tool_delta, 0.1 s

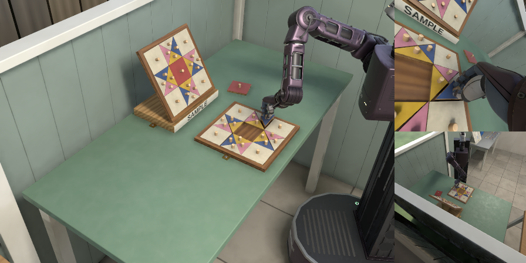R 282 961 1300, -3 100 9, -41 -10 91, 5, tips 13 30 104, 20 47 105, 5 49 105, -9 35 49, -18 34 45. Base. Camera 1011, 0 63 78, 100 -1 0

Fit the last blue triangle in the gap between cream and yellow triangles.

R501498504495500500495t500505499i500498499m500497499r500500500l500499500 B500500500
